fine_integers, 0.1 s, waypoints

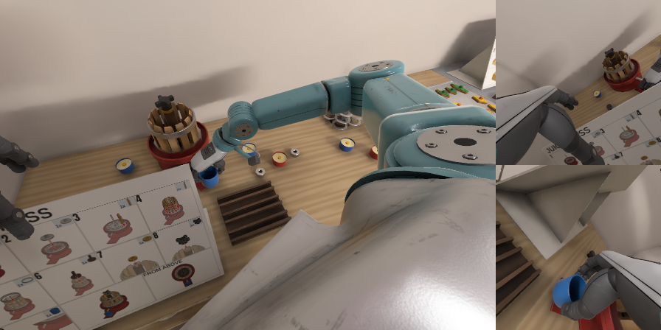R 446 -205 914, 20 -8 -98, 35 94 0, 51, tips 15 13 125, 21 79 125, 4 80 125. L 400 70 1184, 0 1 -100, -99 16 0, 96, tips 15 12 123, 21 -106 124, 4 -106 125. Base. Head -43 52. Camera 107 -51 1405, 45 -42 -78, -68 -73 0
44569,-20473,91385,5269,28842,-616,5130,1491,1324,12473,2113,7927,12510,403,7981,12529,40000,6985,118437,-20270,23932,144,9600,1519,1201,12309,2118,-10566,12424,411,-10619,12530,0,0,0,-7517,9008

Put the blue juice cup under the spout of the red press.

44558,-20041,90085,4890,28904,-575,3714,1510,1983,12434,2091,7583,12463,418,7687,12492,39967,6960,118435,-20335,23823,144,9600,1519,1201,12309,2118,-10566,12424,411,-10619,12530,51,38,-9,-7359,8923
